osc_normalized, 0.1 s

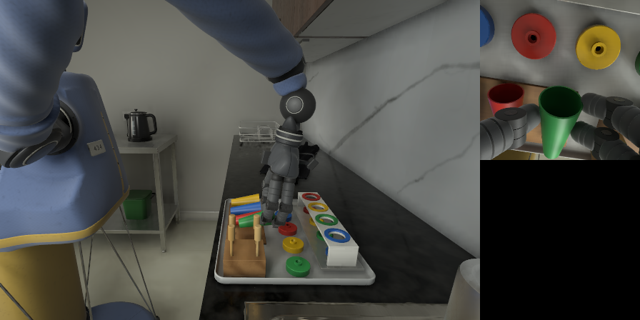R 648 -296 938, -20 2 -98, 0 -100 -2, 31, tips 0 -29 176, 15 28 178, -15 21 178. Base. Camera 525 -839 1219, 9 96 -26, 100 -9 1

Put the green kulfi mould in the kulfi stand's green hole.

[0.037, -0.008, 0.034, 0.001, -0.106, 0.014, 0.78, 0.000, 0.000, 0.000, 0.000, -0.006, -0.003, 0.000, 0.000, 0.000, 0.000, 0.000, 0.000]
